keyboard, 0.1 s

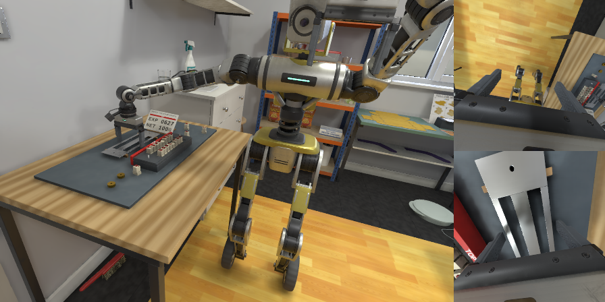R -383 455 957, 0 100 0, -95 0 32, 105. L 231 27 495, 0 100 0, -95 0 31, 110. Base. Camera 491, 4 43 90, 100 -9 0

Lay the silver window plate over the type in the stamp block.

R> x20
